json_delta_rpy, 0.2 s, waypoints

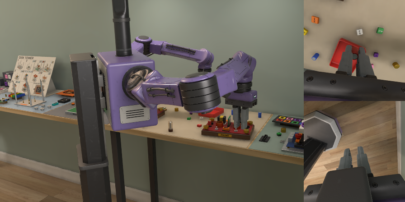R 390 -291 183, 0 0 -100, 59 -81 0, 16. L 506 293 119, 0 0 -100, -79 62 0, 14. Base. Camera -161 -1279 600, 23 93 -28, 97 -25 -5

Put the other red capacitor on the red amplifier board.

{"right": {"position": {"x": -0.5, "y": -0.9, "z": -0.2}}, "left": {"position": {"x": 0.7, "y": -1.3, "z": 0.9}, "rotation": {"roll": 0.0, "pitch": -0.1, "yaw": 0.0}, "grip": 0.00}, "base": {"forward": 0.0, "left": 0.0, "turn_left": -6.8}}
